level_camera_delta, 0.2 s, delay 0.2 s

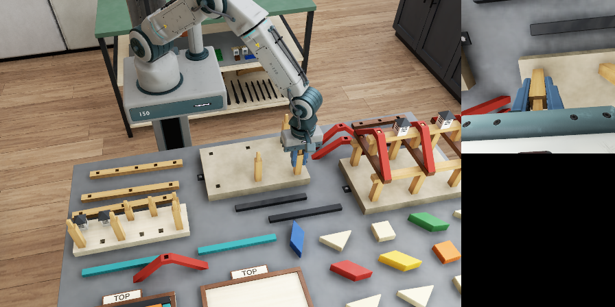R 174 882 797, 0 100 -1, -98 0 -18, 20. Base. Camera 1816, -3 73 69, 100 4 0

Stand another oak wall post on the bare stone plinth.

R500503501500499500480 B500500500
